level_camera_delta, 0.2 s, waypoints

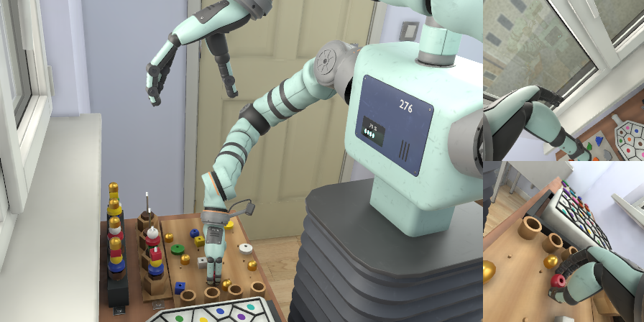R -8 682 776, 0 100 0, -9 0 -100, 21, tips 13 21 105, 20 55 106, 6 55 105. L -45 175 528, 0 100 0, 93 0 37, 81, tips 13 10 103, 18 -89 104, 3 -90 105. Base. Camera 705, 3 45 89, 100 -8 0

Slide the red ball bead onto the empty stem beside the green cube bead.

R500501500500501500499t500501500i500498499m500499500 L500500500500500500500 B501500500
